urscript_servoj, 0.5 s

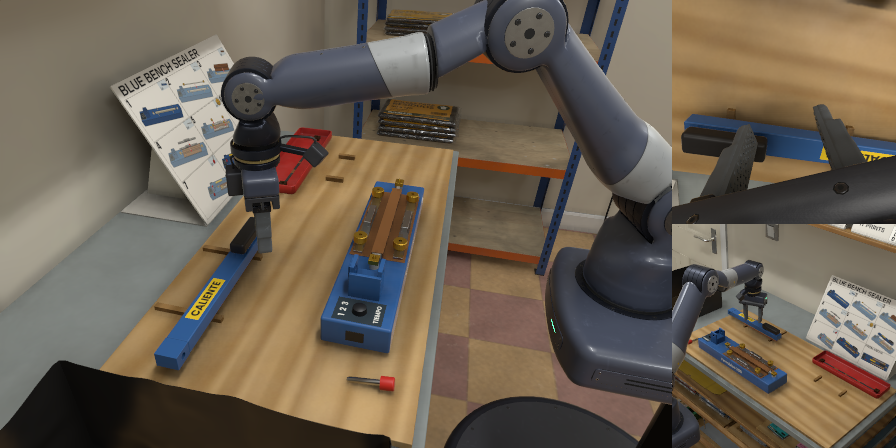R joints -15 54 46 0 81 -11, 640 162 974, -1 0 -100, -44 90 0, 52. Torso joints 488. Base. Camera 381 759 1408, 20 -82 -54, -97 -25 2
servoj([-0.2700, 0.9370, 0.7975, 0.0038, 1.4122, -0.1901])
rq_move(135)
set_torso([0.488])
set_base([0.000, 0.000, 0.0000])

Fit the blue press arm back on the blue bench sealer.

servoj([-0.2937, 1.1351, 0.4345, 0.0023, 1.5766, -1.1763])
set_base([0.000, 0.000, 0.0001])
